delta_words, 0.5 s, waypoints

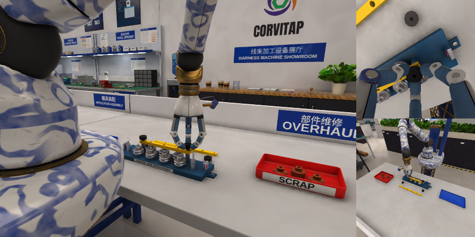R 31 216 603, 0 100 0, -6 0 -100, 19, tips 0 -19 146, 14 8 146, -15 8 146. Base. Camera 1111, 0 22 98, 100 0 0

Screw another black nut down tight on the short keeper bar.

R left 1 down 2 near 1 cw 12 close 15t500515493i483489489m518489489
